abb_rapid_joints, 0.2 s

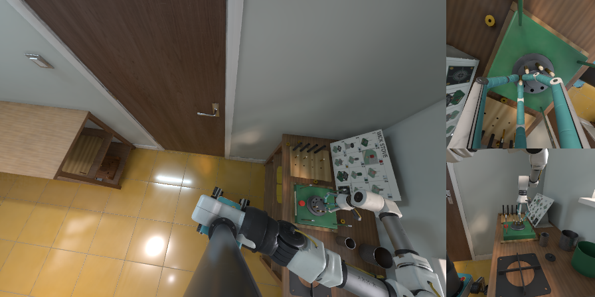R joints 44 101 -70 103 -88 63 79, 318 -541 111, 0 0 -100, -24 97 1, 9, tips 0 -11 199, 10 5 200, -9 5 200. Torso joints 437. Base. Camera 31 9 1137, 34 15 -93, 39 -92 -1
MoveAbsJ [44.0,100.7,-69.7,102.7,-87.7,63.5,78.9], vmax, fine, tool0;
g_MoveTo 8.6;
Set_thumb [0.0,-11.0,199.3];
Set_index [9.6,5.3,199.7];
Set_middle [-8.8,5.0,200.0];
Set_torso [436.8];
Set_base [0.0,0.0,0.0];

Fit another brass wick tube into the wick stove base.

g_MoveTo 12.6;
Set_thumb [0.0,-12.9,199.3];
Set_index [11.2,6.0,199.7];
Set_middle [-11.2,6.5,200.0];
Set_base [0.0,0.2,0.0];
